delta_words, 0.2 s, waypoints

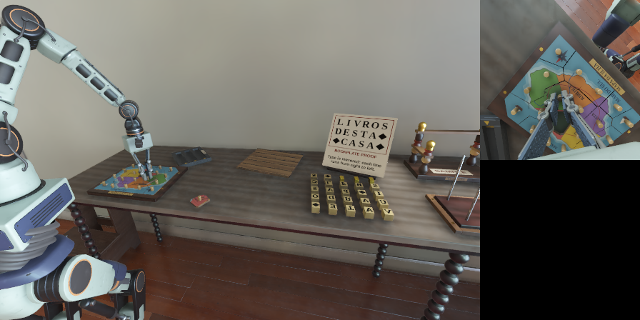R -433 439 863, 0 100 -1, -73 0 -69, 11. Base. Camera 488, -3 42 91, 100 7 0

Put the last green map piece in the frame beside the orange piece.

R down 4 away 1 close 4 B500500500
